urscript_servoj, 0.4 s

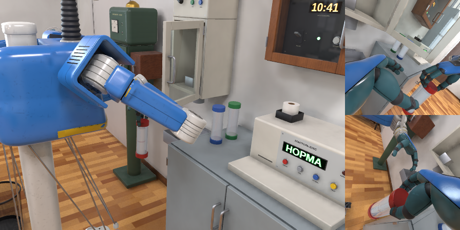R joints 49 34 -68 136 -148 83 -128, 343 56 903, -1 0 -100, 65 76 -1, 51, tips 15 13 124, 21 78 125, 4 80 125. L joints -8 32 7 109 105 -78 7, 392 190 914, -39 -87 -30, -92 39 4, 84, tips 15 3 124, 21 -96 126, 4 -96 125. Torso joints 613. Base. Camera -177 -1089 1399, 48 80 -35, 86 -50 3
servoj([0.8575, 0.5893, -1.1902, 2.3806, -2.5884, 1.4418, -2.2342]) # right
rq_move(120) # right
set_thumb([0.015, 0.013, 0.124]) # right
set_index([0.021, 0.078, 0.125]) # right
set_middle([0.004, 0.080, 0.125]) # right
servoj([-0.1425, 0.5575, 0.1247, 1.9015, 1.8242, -1.3580, 0.1298]) # left
rq_move(33) # left
set_thumb([0.015, 0.003, 0.124]) # left
set_index([0.021, -0.096, 0.126]) # left
set_middle([0.004, -0.096, 0.125]) # left
set_torso([0.613])
set_base([0.000, 0.000, 0.0000])

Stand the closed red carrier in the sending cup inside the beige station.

servoj([0.9898, 0.3620, -1.1241, 2.2704, -2.5491, 1.6368, -2.1134]) # right
rq_move(160) # right
set_thumb([0.017, 0.044, 0.117]) # right
set_index([0.020, 0.059, 0.121]) # right
set_middle([0.005, 0.068, 0.123]) # right
servoj([-0.1602, 0.4516, 0.0726, 1.8076, 1.9206, -1.3956, 0.0429]) # left
rq_move(34) # left
set_thumb([0.015, 0.002, 0.125]) # left
set_base([0.000, 0.000, -0.0001])
